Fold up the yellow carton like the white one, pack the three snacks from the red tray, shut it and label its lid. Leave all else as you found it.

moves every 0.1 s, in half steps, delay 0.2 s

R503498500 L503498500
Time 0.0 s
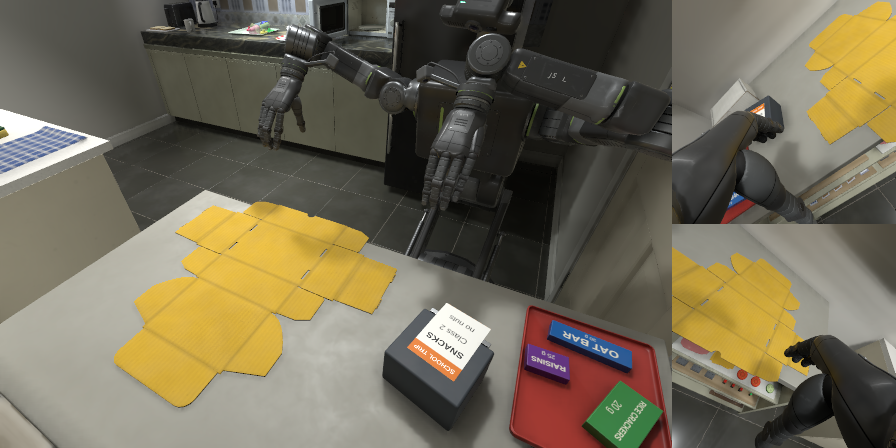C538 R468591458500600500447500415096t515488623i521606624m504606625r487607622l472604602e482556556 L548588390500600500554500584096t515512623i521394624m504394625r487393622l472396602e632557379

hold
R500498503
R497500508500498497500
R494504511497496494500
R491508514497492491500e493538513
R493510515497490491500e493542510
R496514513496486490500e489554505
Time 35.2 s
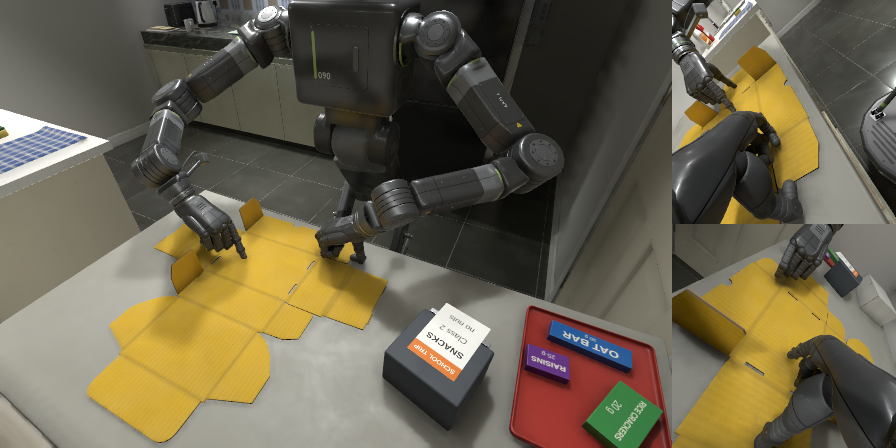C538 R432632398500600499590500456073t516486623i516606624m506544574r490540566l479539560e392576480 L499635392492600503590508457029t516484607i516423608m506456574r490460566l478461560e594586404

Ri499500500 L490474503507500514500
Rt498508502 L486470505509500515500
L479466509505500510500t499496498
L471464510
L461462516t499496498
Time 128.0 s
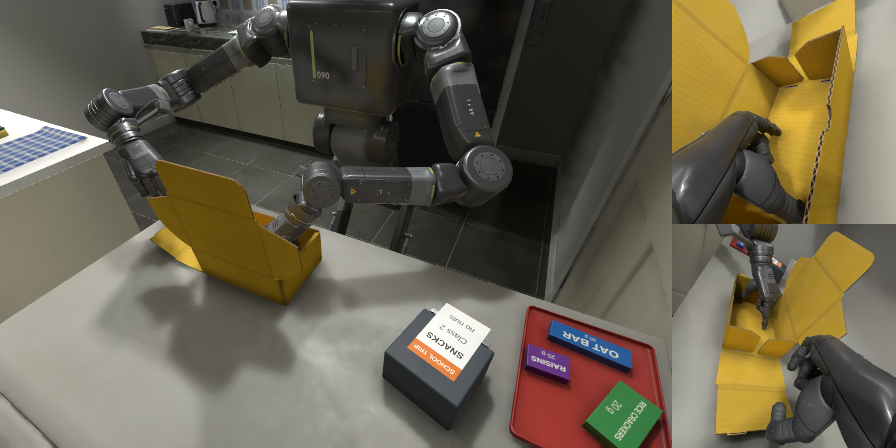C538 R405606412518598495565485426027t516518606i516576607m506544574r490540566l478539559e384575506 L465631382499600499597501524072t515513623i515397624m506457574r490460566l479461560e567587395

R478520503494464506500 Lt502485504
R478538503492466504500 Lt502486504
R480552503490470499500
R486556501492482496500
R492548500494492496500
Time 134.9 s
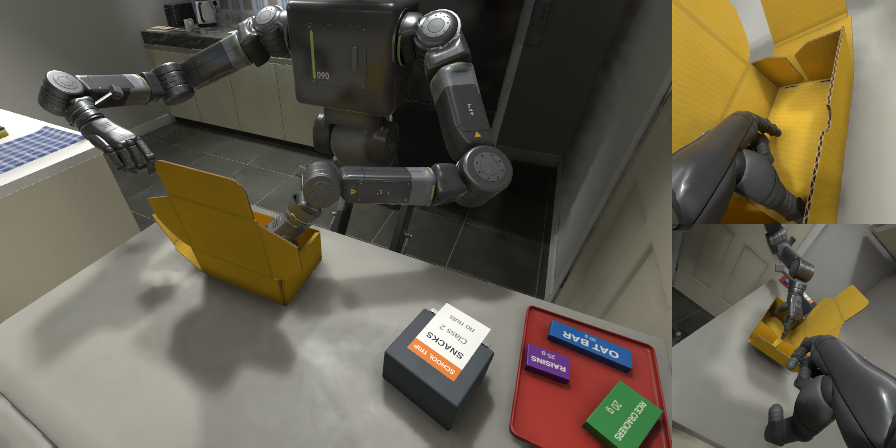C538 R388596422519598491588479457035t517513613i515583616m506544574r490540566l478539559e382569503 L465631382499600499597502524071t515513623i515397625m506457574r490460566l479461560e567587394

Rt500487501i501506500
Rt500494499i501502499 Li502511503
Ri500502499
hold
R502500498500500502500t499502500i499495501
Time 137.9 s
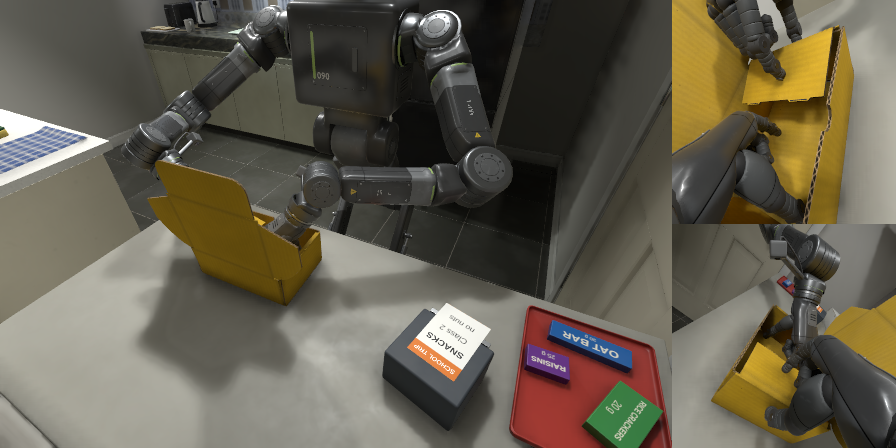C538 R438615397520598490588478457031t515515624i515579625m506543574r490540566l479539559e395584485 L465631382499600499597502524071t515513623i515397624m506457574r490460566l479461560e567588394

Lt502485504
Ri499499501
Lt502486503
R500502498502500502500t500503500i500500499
R502504498505500508500t500505500
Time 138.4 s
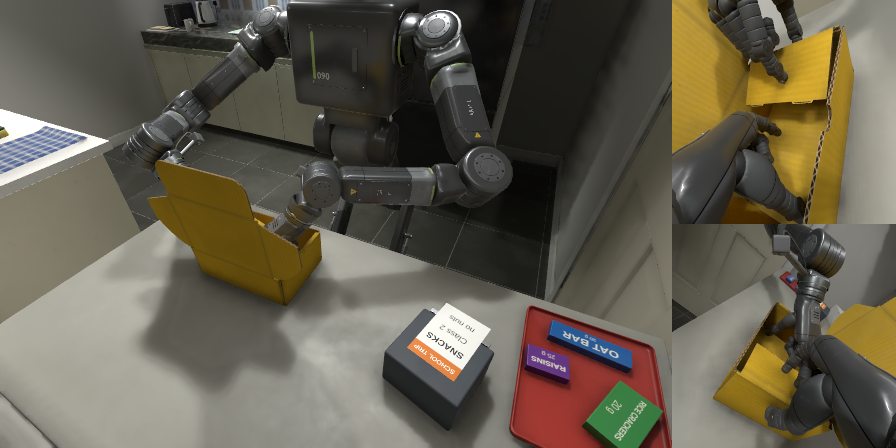C538 R438616397518598490588479457031t515515624i515579626m506543574r490540566l479539559e395584484 L465631382499600499597502524071t515513623i515397624m506457574r490460566l479461560e567588394

R502506496507500514500t500505500
R502506496509500519500t500504500
R504506496511500521500t500505499i500493500r500500499 Lt502487503
R504508496511502521500t500506499i500492500m500500498r500500498l500500499 Lt502488503
R502510498511500521500t501507499i501492500m500500497r500500497l500500498
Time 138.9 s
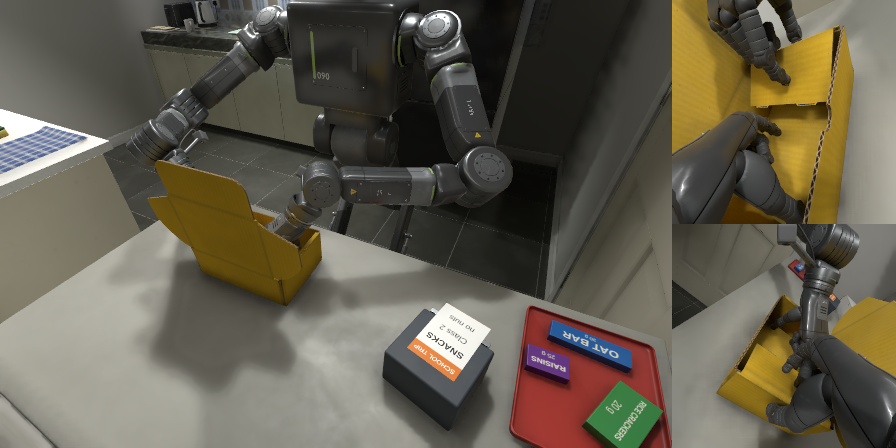C538 R438617397508600496589491456027t515520625i515579625m506543574r490540566l479539559e395582482 L465631382499600499597502524071t515513623i515397624m506457574r490460566l479461560e567588394

R500512498511500523500t501508499 Lt502489503
R500514498511500523500t501508499i501494499m500500498r500501498
R500516498513500523500t500508499i500494499l500501499
R498518500513500523500t500509499i500493499
R498516500511500521500t500509498i500493499m500500499r500500499l500500499
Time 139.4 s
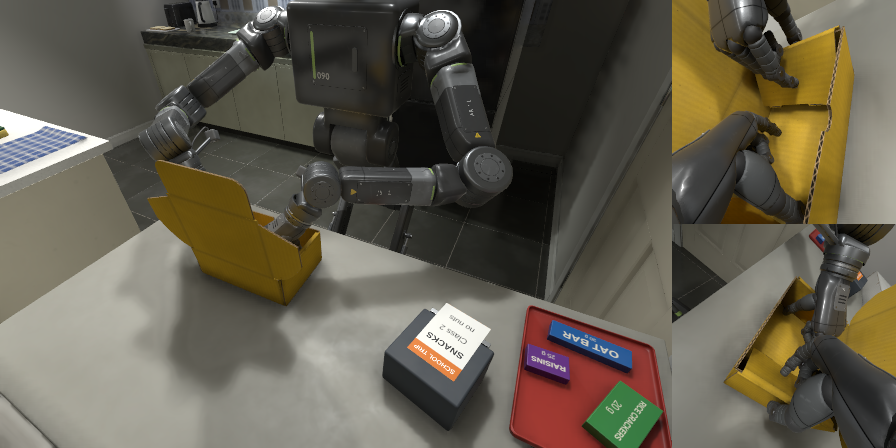C538 R438620398487599506589514456020t515523624i516573625m506543571r490540563l479539558e396578475 L465631382498600499597502524072t515514622i515397624m506457574r490460566l479461560e567588394

R496514500507500516500t501511498i501493499m500500499l500500499
R496514500505500512500t501511498i501492499m500500498r500500498 Lt501489503
R496512502506500508500t501512498i501493499l500500499
R496510502504500506500t501513497i501493499l500500499
R496510502504500504500t501514496i501491498 Lt501490503
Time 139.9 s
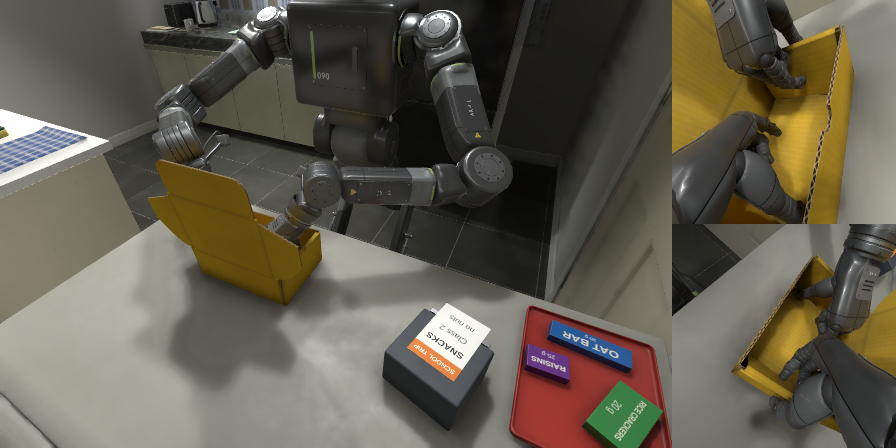C538 R436623398472595513585531458010t515529623i516565624m506543569r490541561l478540556e399576470 L465631382498600499597502524072t515514622i515397624m506457574r490460566l479461560e567588394

R494510504t501515496i501490498m500501499r500501499l501501499 Lt501490502
R492510504502500502500t501516495i501488497
R492510504t502517495i502487496m500500499r499501499l500501499
R490512503 Lt501491502
R490512503t502518494i502484495m500500499r500500499l500500499e496496504 Li501512503
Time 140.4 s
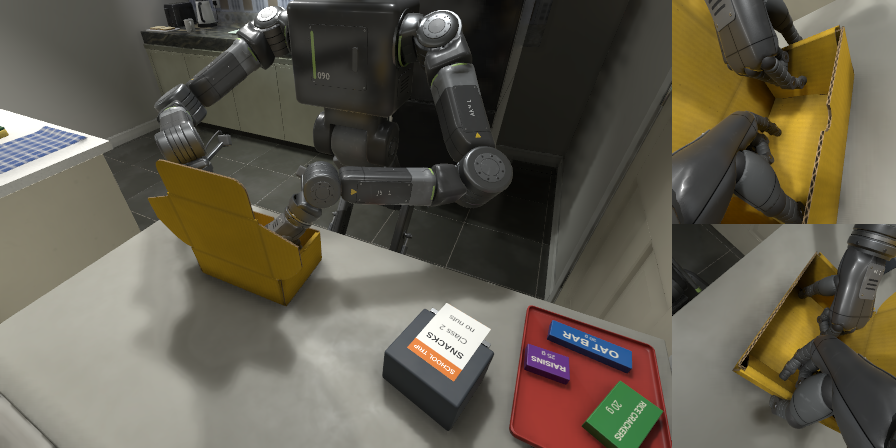C538 R436623398470594514585533458010t515530623i515566624m506544568r490541560l479541555e399575469 L465631382499600499597502524072t515513622i515397624m506457574r490460566l479461560e567588394

R490512505
Rt502520494i502482495m500501498r500501498l501500499
Rt503521493i503481494 Lt501493502
hold
Rt504522492i504479493m500500499l500500499
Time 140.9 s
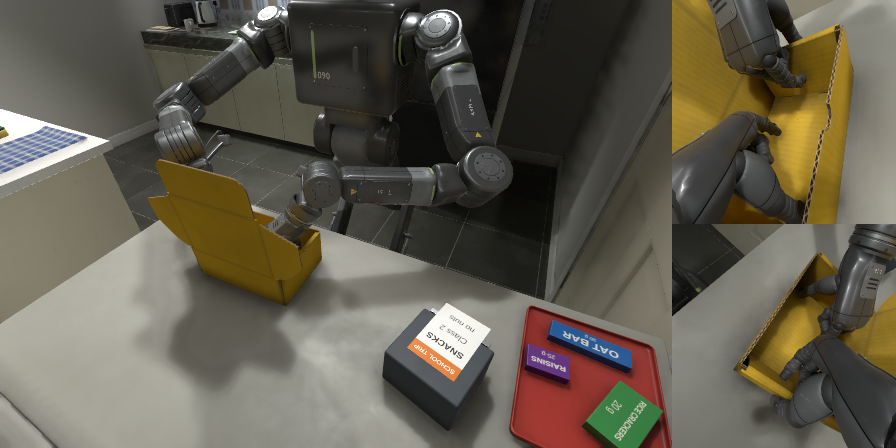C538 R436623399470594514585533458009t515531623i515566624m506544566r490542558l479541553e398575469 L465631382499600499597501524071t515513623i516396624m506457574r490460566l479461560e567587394

Rt504523492i504478493r500500499 Lt501493502
Rt504524491i504477492m500500499l500500499
Rt503525490i503476491m500500499 Lt501492502
Lt501493501
Rt503526490i504475491m500500499r500501499l500501499
R492510504t504527489i505474490
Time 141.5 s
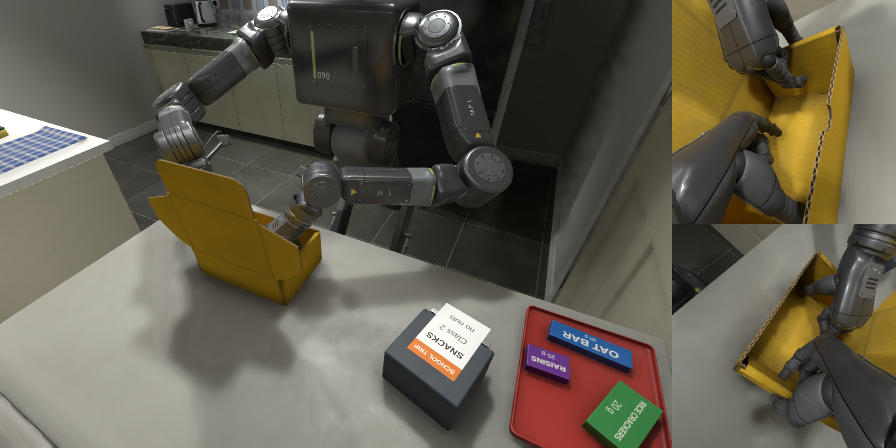C538 R436623398470595514585533458008t516532623i516565624m506545564r490542557l478541552e398575469 L465631382498600499597502524072t515514622i515398625m506457574r490460566l479461560e567587395

R492506504t504528488i504474489 Lt501494501
R492504505t503528488i501474489
R496502506t503529487i496477489m500500501 Li500512503
R496500506t504529486i494479489 Lt500494501
R496502502t506530485i499476488
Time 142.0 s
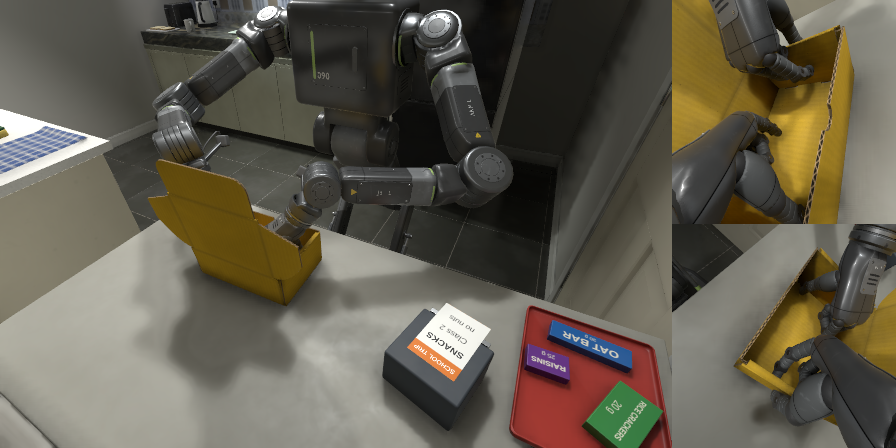C538 R435623398470594514584534458000t517536622i527556622m506545563r490543556l478542551e398574470 L465631382498600499597502524072t515514622i516397624m506457574r490460566l479461560e567587394

R496506496t509532483i504474487
R498508496t509534482
R498510496t510535481i505473486m500500499
Rt510536480i505473485
hold
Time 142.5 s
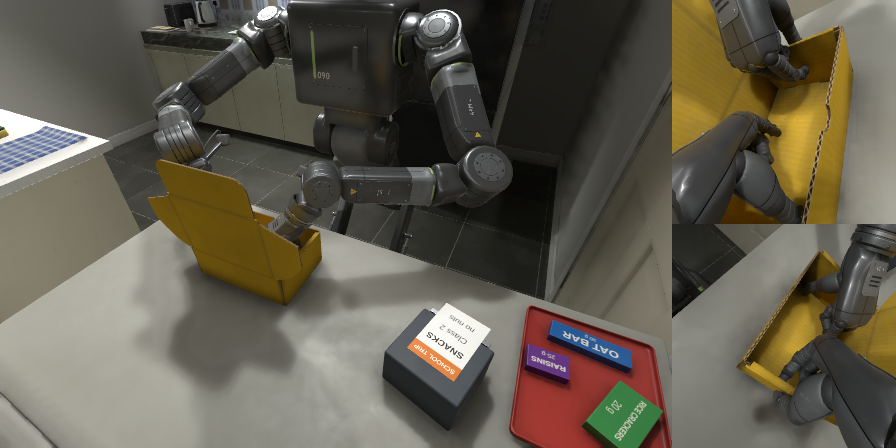C538 R435623399469594515584534458000t514537622i517556622m507545564r490543556l478542551e398574469 L465631382499600499597501524072t515514622i515397625m506457574r490460566l479461560e567587394

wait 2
R496500498496500494500t510534482i505476488 Lt502494501i502511503
R494490498493500486500t509527488i503483493r499500499
R494484498489500477500t509521492i502488496
R494482498484500469500t509517494i501490497
R496482500482500467500t507514495i500491497 Li501511502
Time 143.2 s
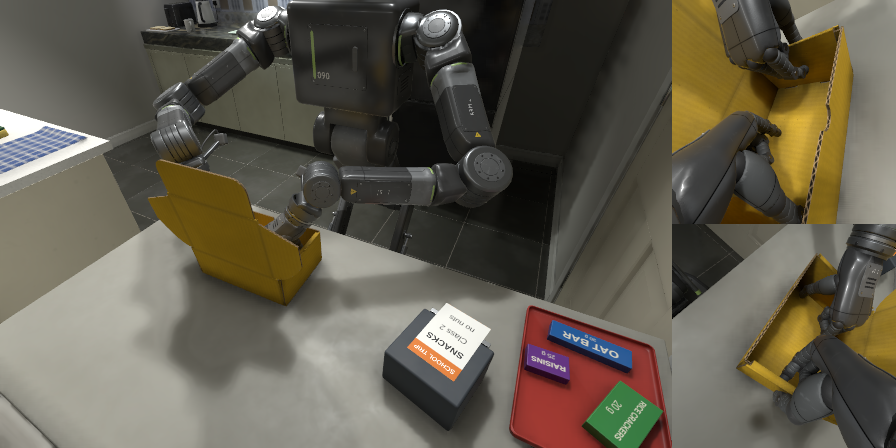C538 R435622399474596513586529458000t514537622i517557623m507545562r490543556l478542551e397575471 L465631382499600499597501524072t515514621i515397625m506457574r490460566l479461560e567587394

R496484502482500467500t505512495i500494497 Li501510502
R498490502482500465500t503510496i500494497 Li501509502
R496496502484500467500i500495498
R498506502489500479500t501512497i501494499
R500516500497502490500t500511497
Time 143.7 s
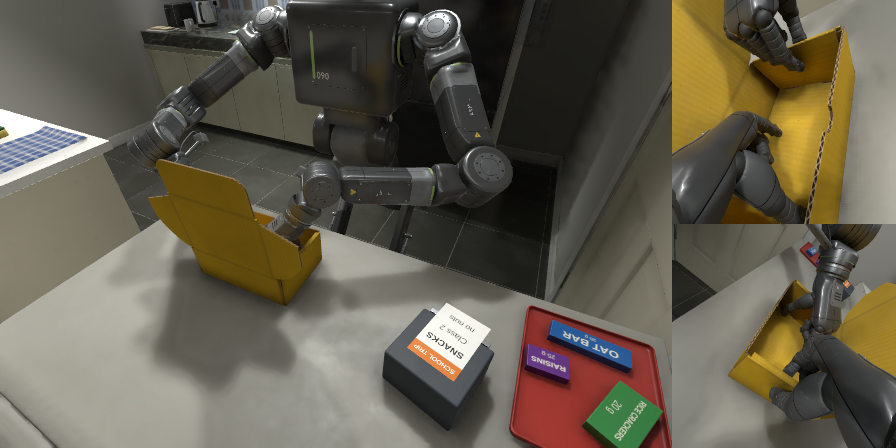C538 R434620399503600498590496456000t520538623i516558623m507545563r489543556l478542551e394581482 L465631382498600499597502524071t515513622i516399625m506457574r490460566l479461560e567587394

R502524500500500498500t500510497 Lt501495501i500510502
R504530498504500504500t500509497
R504536498507500510500
R504540498509500513500t497508497i501493497
R504542500509500513500 Lt503496501i502511503
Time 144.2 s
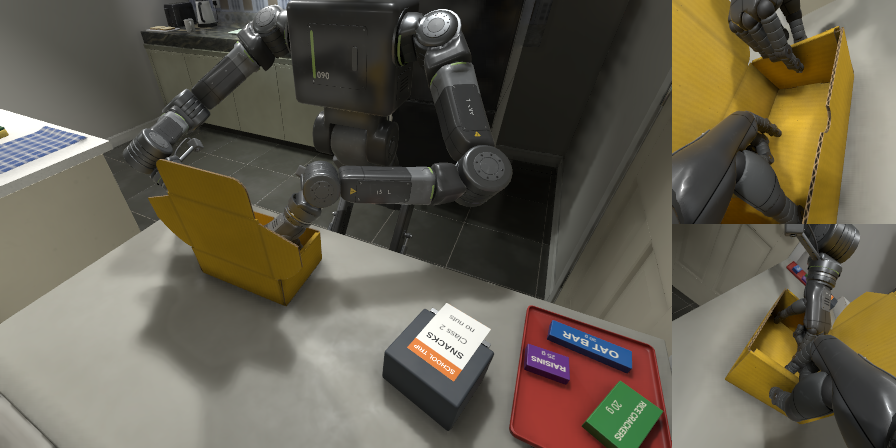C538 R434621399513599492589485456000t519538623i516558624m507546562r489543556l478542551e395584485 L465631382499600499597501524071t514513622i515398625m506457574r490460566l479461560e567587394

R502542500511500513500i501494498
R502542500513500515500
R502540500513500515500
R500540502509500511500 Lt504496501
hold
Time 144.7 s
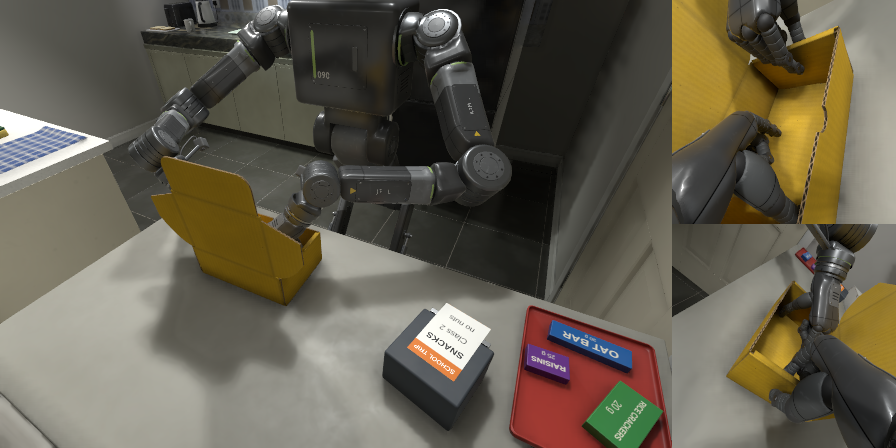C538 R435622399503600496590496456000t519536623i517556623m507545558r489543556l478542551e395582482 L465631383499600499597501524070t514512622i515398625m506457574r490460566l479461560e567587394

Rt498511497
hold
Lt504496501
R498536504t498508498i500497499m500500502
R498528504506500498500t499503499i500499500
R498518504t500499500i500501500m500500501 Li502511502
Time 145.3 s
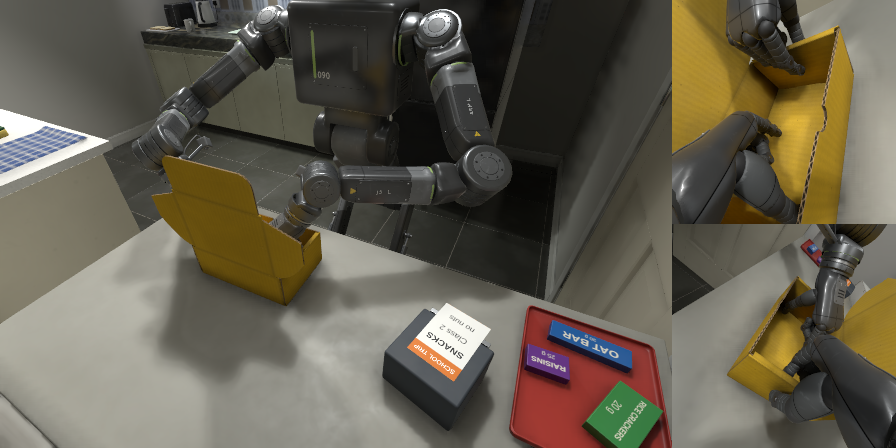C538 R435622398499600498590500456000t518535624i517555623m507545558r489543556l478542551e395581481 L465631382499600499597501524070t515512622i515398625m506457574r490460566l479461560e567587394

R498508504504500498500i500502500
R498500504t501499500i500502500
R498494502t501498499i500503500
R498486502500500500500t500493500i500507501m500500503r500499502l500499501
R498464502495500490500t498487500i499514501m500497507r501497503l501498505
